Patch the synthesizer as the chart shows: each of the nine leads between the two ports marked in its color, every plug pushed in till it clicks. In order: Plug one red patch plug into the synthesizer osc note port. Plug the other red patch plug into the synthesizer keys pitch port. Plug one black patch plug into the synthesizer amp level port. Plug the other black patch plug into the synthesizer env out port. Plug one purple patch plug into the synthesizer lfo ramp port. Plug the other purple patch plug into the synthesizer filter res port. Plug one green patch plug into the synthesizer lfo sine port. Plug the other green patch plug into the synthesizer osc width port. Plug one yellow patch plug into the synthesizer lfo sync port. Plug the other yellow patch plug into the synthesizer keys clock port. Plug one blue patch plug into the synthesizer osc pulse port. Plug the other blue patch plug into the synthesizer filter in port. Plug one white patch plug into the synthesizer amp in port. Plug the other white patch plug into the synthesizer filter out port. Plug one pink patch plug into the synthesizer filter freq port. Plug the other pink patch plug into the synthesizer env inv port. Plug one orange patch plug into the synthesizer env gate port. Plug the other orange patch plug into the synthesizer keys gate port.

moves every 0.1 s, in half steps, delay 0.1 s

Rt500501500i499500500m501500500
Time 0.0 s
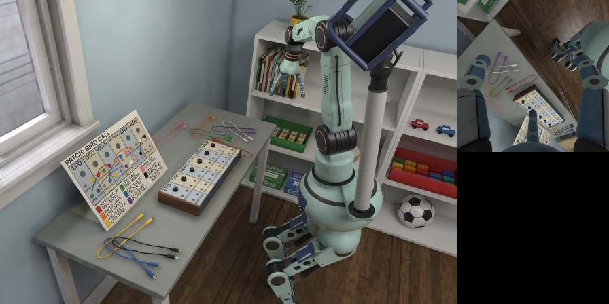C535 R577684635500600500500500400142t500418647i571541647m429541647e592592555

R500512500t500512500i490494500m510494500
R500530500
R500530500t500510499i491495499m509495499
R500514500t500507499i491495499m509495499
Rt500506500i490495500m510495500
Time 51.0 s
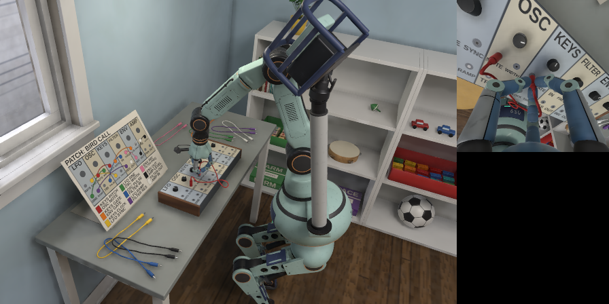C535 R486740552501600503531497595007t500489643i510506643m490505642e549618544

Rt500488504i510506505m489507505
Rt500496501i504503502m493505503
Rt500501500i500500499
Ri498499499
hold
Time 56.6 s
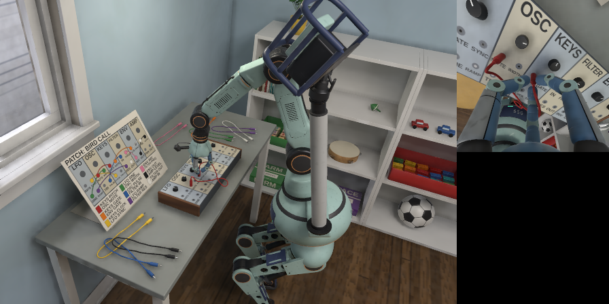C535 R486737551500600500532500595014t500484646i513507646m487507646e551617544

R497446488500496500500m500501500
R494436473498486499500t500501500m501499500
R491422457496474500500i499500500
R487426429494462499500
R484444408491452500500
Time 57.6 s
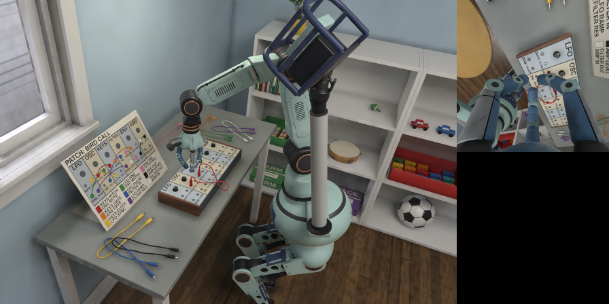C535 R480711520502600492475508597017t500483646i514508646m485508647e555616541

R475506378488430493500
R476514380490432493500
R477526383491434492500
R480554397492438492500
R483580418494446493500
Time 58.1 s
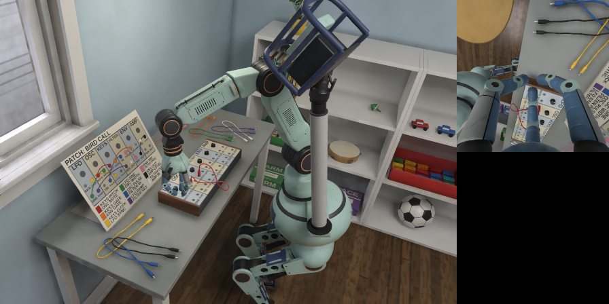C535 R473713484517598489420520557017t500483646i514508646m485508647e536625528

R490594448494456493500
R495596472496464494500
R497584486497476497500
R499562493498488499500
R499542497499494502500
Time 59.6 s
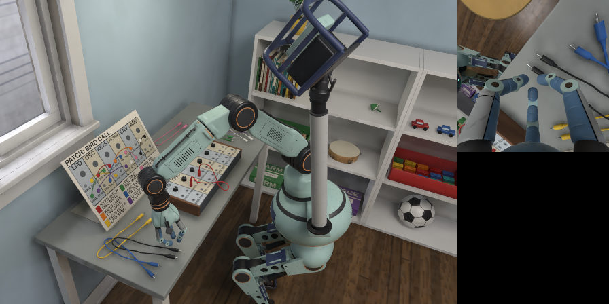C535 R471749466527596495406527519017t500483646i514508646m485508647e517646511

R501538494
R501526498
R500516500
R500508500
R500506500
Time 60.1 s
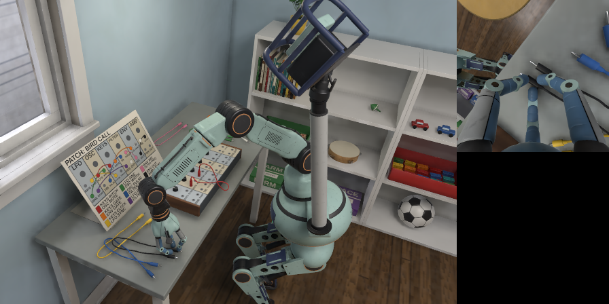C535 R471757463526596495406527519017t500483646i514508646m485508647e514651508

hold
hold
R502506501
R504504500
R506504501
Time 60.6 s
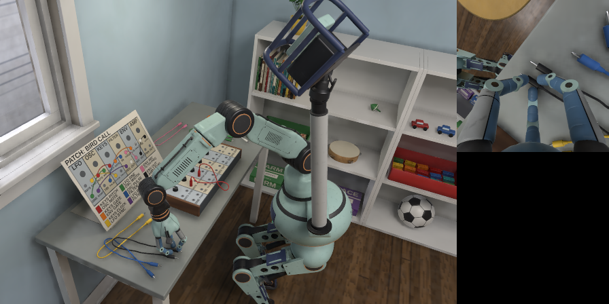C535 R471757463527596495406527519017t500484646i514508646m485508647e514651508

R506506501t500499501
hold
hold
Rt500499501
hold
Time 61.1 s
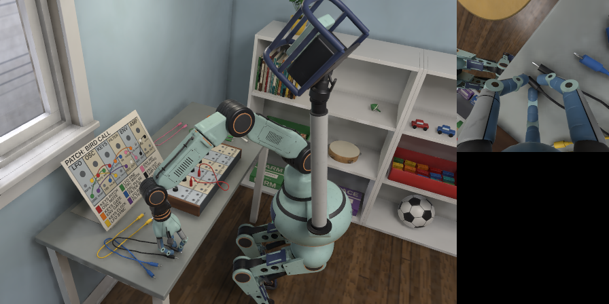C535 R472757463526596495406527519017t500483646i514508646m485508647e515650508

hold
hold
Rt500499501
hold
hold
hold
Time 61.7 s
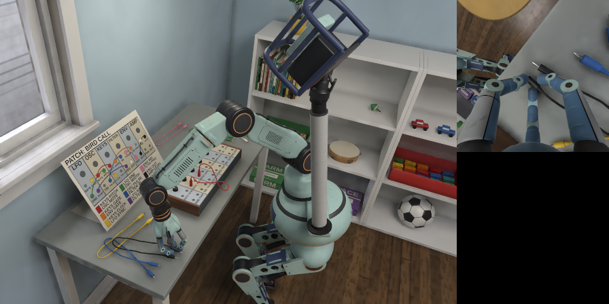C535 R472757463526596495406527519017t500483647i514508646m485508647e515650508

hold
Ri488493496m512493496
Ri487492495m514492495
Ri486492495m515492494
Ri484492492m517492491
hold
Rt500501500
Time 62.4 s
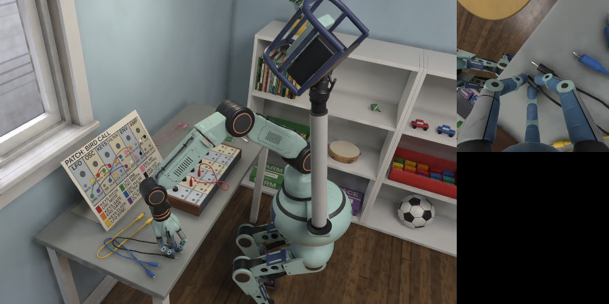C535 R471757463526596495406527519012t500482647i511505647m489504647e515650509

Ri484495492m516495491
hold
hold
hold
hold
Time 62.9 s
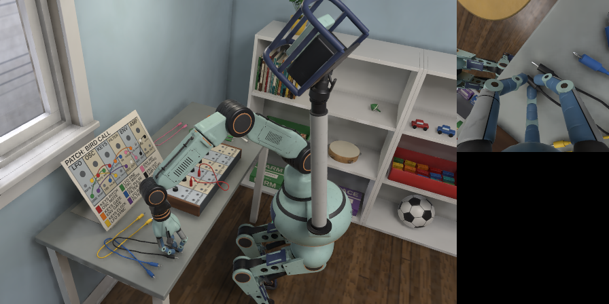C535 R471757463526596495406527519012t500481647i511504647m489504647e515650509

hold
R503484499
R496460498
R478436501499500502500
R457420503498500504500
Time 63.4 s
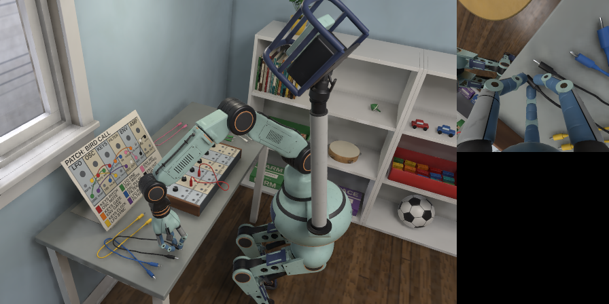C535 R471752463526596495405527519012t500481648i511503647m489503647e516649509

R441416505498500510500
R430416506497502516500
R427418507495502522500
R425416507496502524500
R430414506495502526500
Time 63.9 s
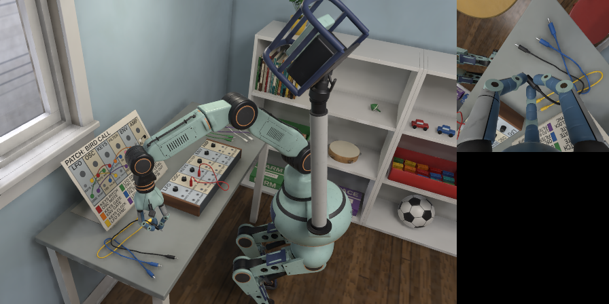C535 R455731464515598492403517519012t500481648i511503647m489503646e517646512

R432412505495502526500
R439408506494502524500
R444408504495502522500
R451404503496502520500
R461398498496502518500
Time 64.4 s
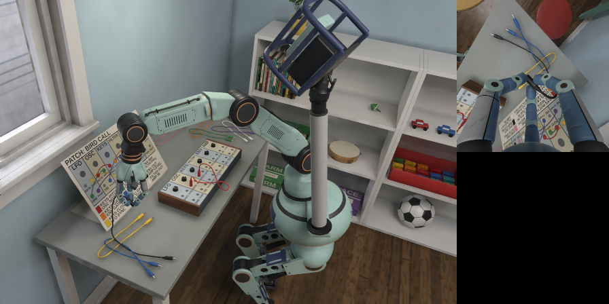C535 R435704466491599487402494521012t500481648i511503647m489503646e518644515

R482394492498502514500
R505396485497502512500
R529398478498502510500
R549404473499502506500
R564414469500502504500
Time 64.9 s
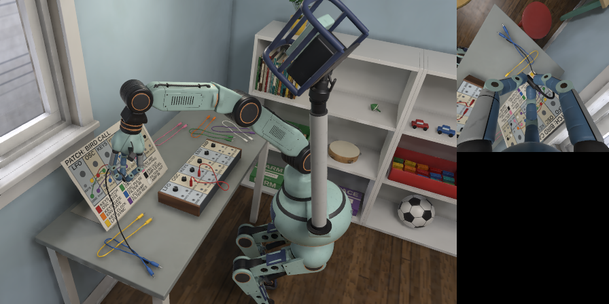C535 R434679463480597485404484522012t500481648i511503647m489503646e520643512

R572420466
R575426467499500502500
R570434470
R558446477
R540462483
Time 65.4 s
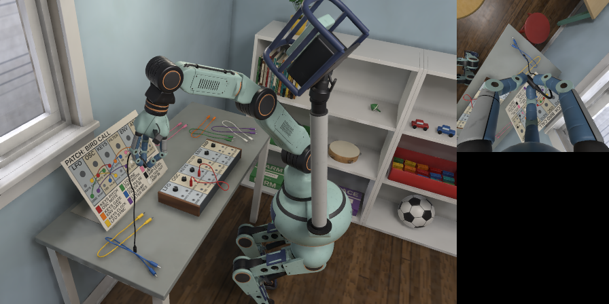C535 R452657454477596485405481523012t500481648i511503647m489503646e530635510

R528474486
R519482491
R511490496
R505494498
hold
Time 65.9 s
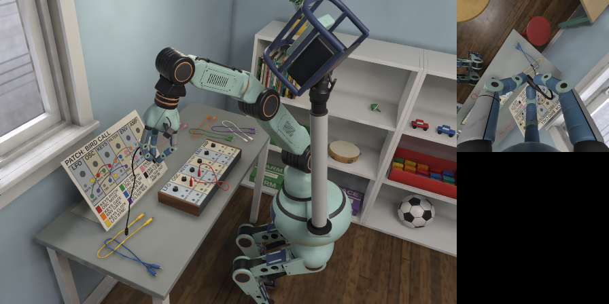C535 R460650451477596485405481523012t500481648i511503647m489503646e532634507

hold
hold
hold
hold
hold
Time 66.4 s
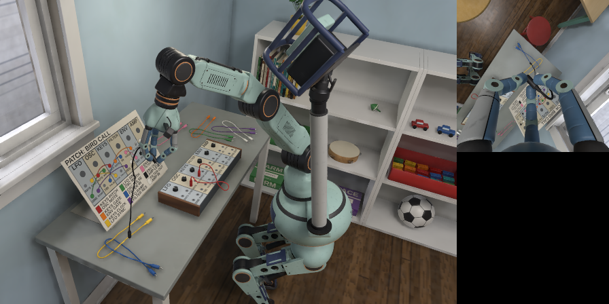C535 R460650451477596485405481523012t500481648i511503647m489503646e532634507

hold
hold
hold
hold
hold
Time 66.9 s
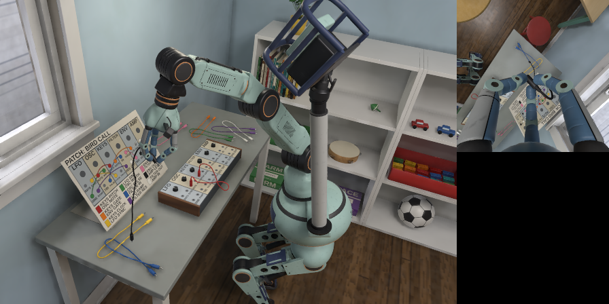C535 R460650451477596485405481523012t500481648i511503647m489503646e532634507

hold
hold
hold
hold
hold
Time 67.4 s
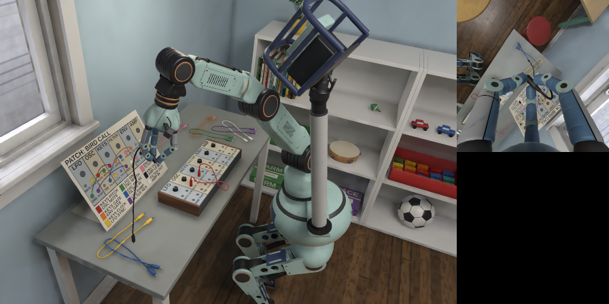C535 R460650451477596485405481523012t500481648i511503647m489503646e532634507

hold
hold
hold
hold
hold
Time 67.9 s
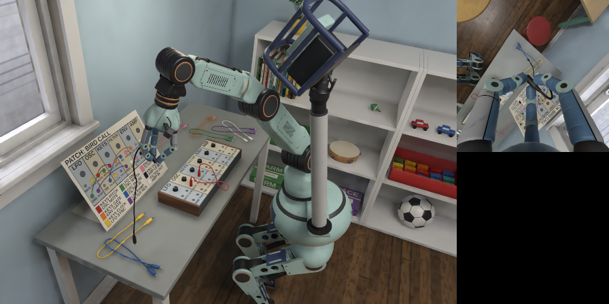C535 R460650451477596485405481523012t500481648i511503647m489503646e532634507

hold
hold
hold
hold
hold
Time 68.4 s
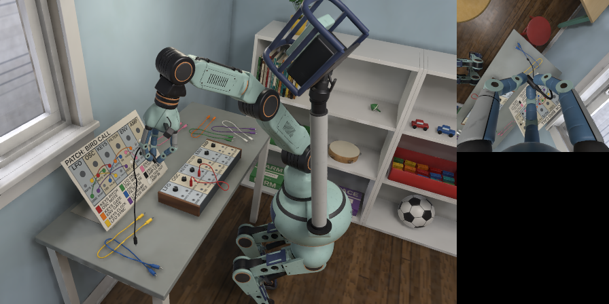C535 R460650451477596485405481523012t500481648i511503647m489503646e532634507

hold
hold
hold
hold
hold
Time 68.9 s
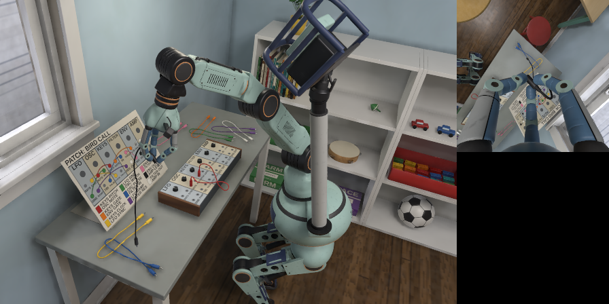C535 R460650451477596485405481523012t500481648i511503647m489503646e532634507

hold
hold
hold
hold
hold
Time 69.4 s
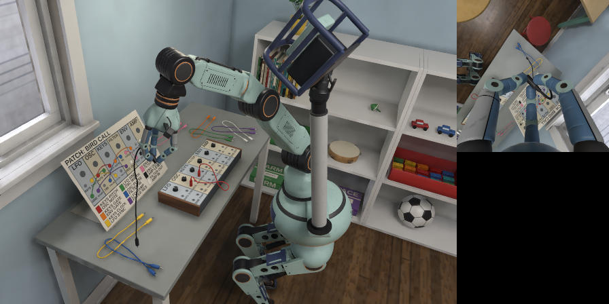C535 R460650451477596485405481523012t500481648i511503647m489503646e532634507

hold
hold
hold
hold
hold
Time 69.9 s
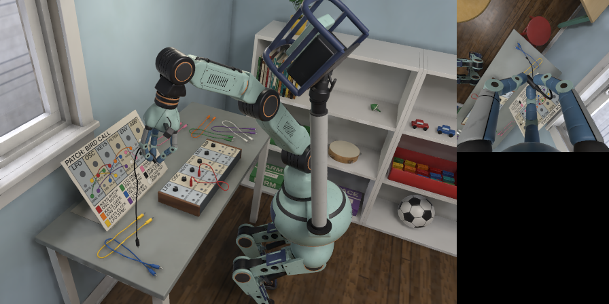C535 R460650451477596485405481523012t500481648i511503647m489503646e532634507

hold
hold
hold
hold
hold
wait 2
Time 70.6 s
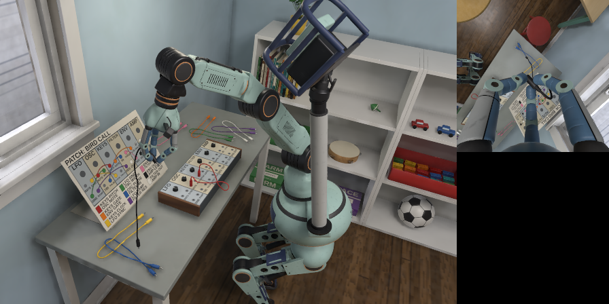C535 R460650451477596485405481523012t500481648i511503647m489503646e532634507

hold
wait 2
R500498509500502500500
R500494520
R500488530499504502500
R500486539499506502500
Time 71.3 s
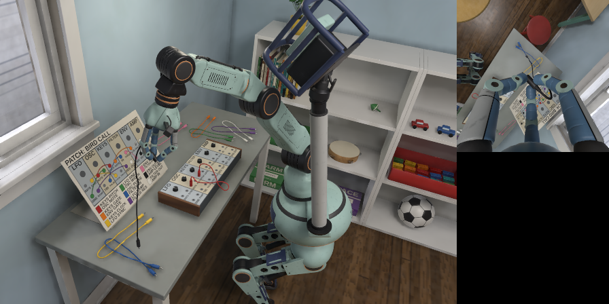C535 R460649453477596485405481524012t500481648i511503647m489503646e533633509

R501484546499508502500
R501482553499508502500
R501480562498510504500
R501478572498512504500
R503476584498514504500
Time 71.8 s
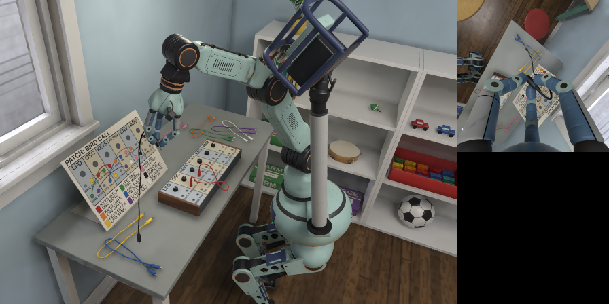C535 R460645467474595486407479532012t500481648i511503647m489503646e539625520

R503474593498516504500
R506474601498518505500
R507474604498520505500
R508476606499522506500
R510480602499524506500
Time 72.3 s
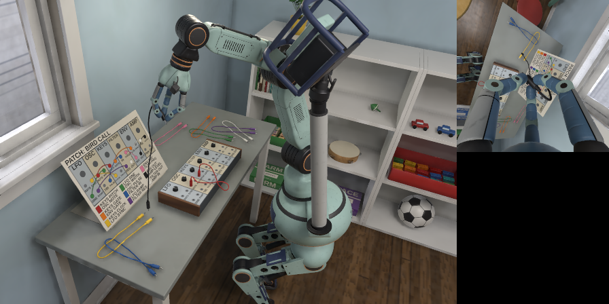C535 R461639489468594487413477544012t500481648i511503647m489503646e552617535

R512482603499524506500
R514482609499524506500
R513486606501524507500
R511488605501526507500
R511488605501526507500
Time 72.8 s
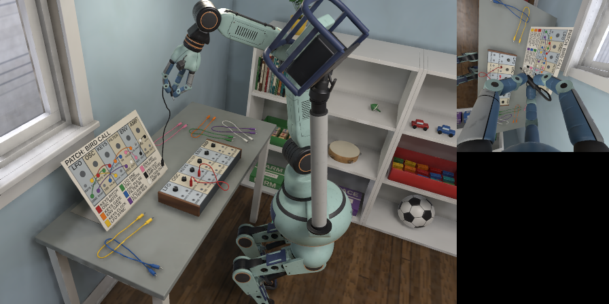C535 R464634521460591494428473564012t500481648i511503647m489503646e566613543

R509490609501526507500
R506494605501526507500
R502496606503526508500
R496496605503526508500
R492496603504526506500
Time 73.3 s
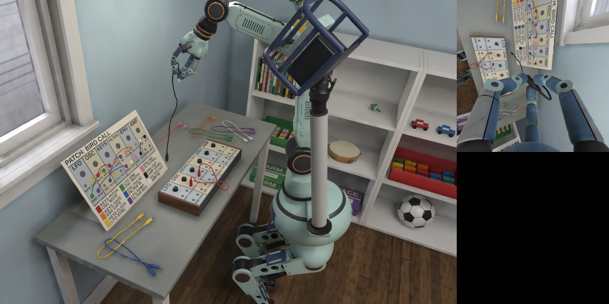C535 R467631551453588504448469579012t500481648i511503647m489503646e575612542

R486496607504526506500
R480498605504524506500
R474500604504522506500
R469500600504522506500
R467500599504522506500
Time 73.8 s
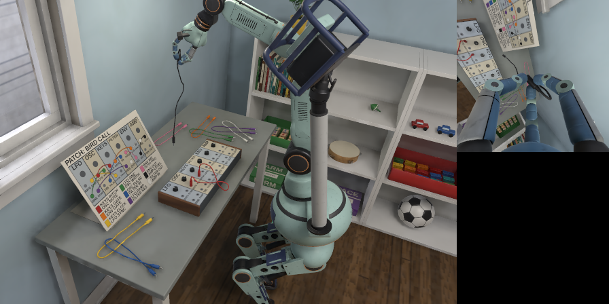C535 R463630579451585516469465588012t500481648i511503647m489503646e568613541

R466500592504518506500
R465500585505516504500
R466500577505514504500
R470502568503512503500
R474500560503512503500
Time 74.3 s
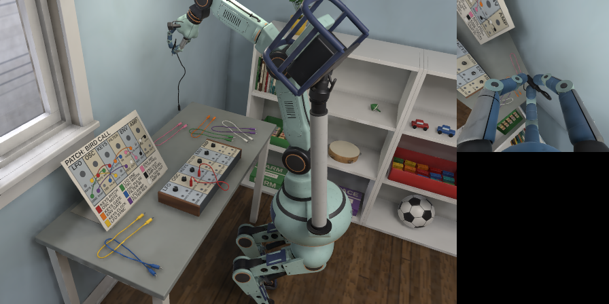C535 R454630604451583527485462591012t500481648i511503647m489503646e553617550

R475500552503510503500
R477502542503508503500
R483502534
R489500526502504501500
R492498518
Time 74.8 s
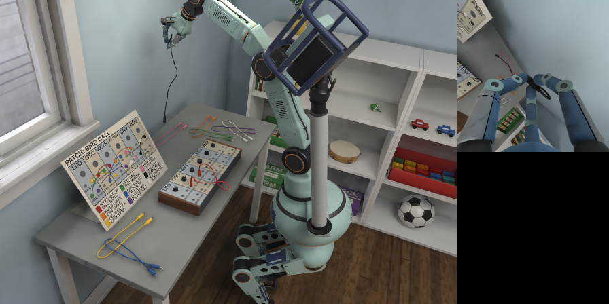C535 R448630618451581532493460592012t500481648i511503647m489503646e543622559

R495500511
R498500505
R498500504
hold
hold
